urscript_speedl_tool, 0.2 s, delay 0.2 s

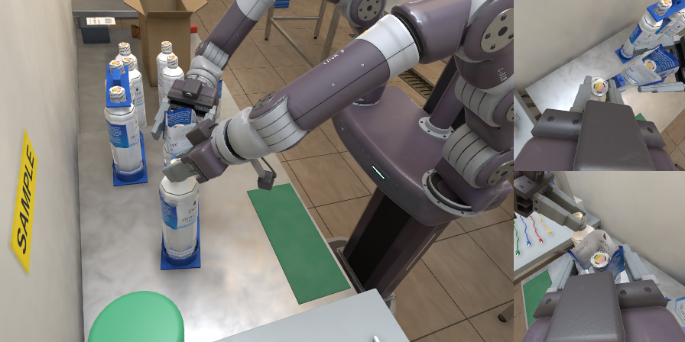R -96 451 550, -20 34 -92, -98 0 21, 80. L -78 427 442, -64 71 28, 41 0 91, 30. Base. Camera 693, 9 69 72, 99 -13 0

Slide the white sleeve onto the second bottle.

speedl(in_tool([-0.020, 0.001, 0.007, 0.00, 0.00, 0.00]), a=5) # right
rq_move(39) # right
speedl(in_tool([-0.016, 0.001, 0.016, 0.00, 0.00, 0.00]), a=5) # left
rq_move(207) # left
set_base([0.000, 0.000, 0.00])
